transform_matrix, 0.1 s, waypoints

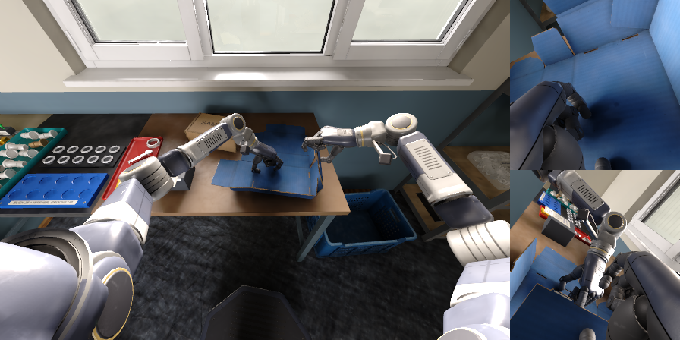R 559 -100 138, 3 47 -88, 6 88 47, 34, tips 15 13 109, 16 80 111, 6 44 74, -10 40 67, -21 39 60. L 576 46 2, -19 -8 -98, -33 94 -1, 33, tips 16 -14 108, 15 -80 110, 6 -44 74, -10 -40 66, -21 -39 60. Base. Head 10 50. Camera 106 13 574, 63 11 -77, 17 -99 0
right matrix: -0.998 0.057 0.028 0.559 0.063 0.881 0.470 -0.100 0.002 0.470 -0.882 0.138; gripper: 0.034; thumb: 0.015 0.013 0.109; index: 0.016 0.080 0.111; middle: 0.006 0.044 0.074; ring: -0.010 0.040 0.067; little: -0.021 0.039 0.060
left matrix: -0.926 -0.327 -0.187 0.576 -0.318 0.945 -0.076 0.046 0.202 -0.011 -0.979 0.002; gripper: 0.033; thumb: 0.016 -0.014 0.108; index: 0.015 -0.080 0.110; middle: 0.006 -0.044 0.074; ring: -0.010 -0.040 0.066; little: -0.021 -0.039 0.060
base: 0.000 0.000 0.000
head: 0.173 0.874

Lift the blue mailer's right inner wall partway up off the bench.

right matrix: -0.998 0.058 0.027 0.560 0.064 0.879 0.472 -0.085 0.004 0.473 -0.881 0.137; thumb: 0.016 0.014 0.110; ring: -0.010 0.040 0.066
left matrix: -0.921 -0.337 -0.196 0.573 -0.330 0.941 -0.072 0.047 0.209 -0.001 -0.978 -0.015; gripper: 0.034; thumb: 0.017 -0.014 0.112; index: 0.013 -0.083 0.113
head: 0.171 0.874
